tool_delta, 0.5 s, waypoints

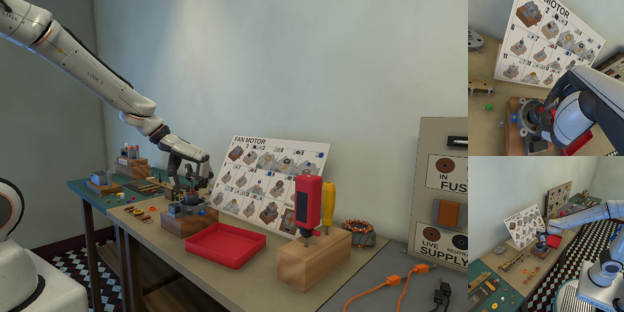R -133 256 826, 3 100 1, 97 -3 24, 1, tips 24 51 155, 25 83 157, 9 62 95, -14 59 84, -31 58 76. Base. Camera 366, 0 17 99, 100 1 0

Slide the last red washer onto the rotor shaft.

R499500505500500500499t500503499i500497499m500500500r500500500l501500501 B500500500
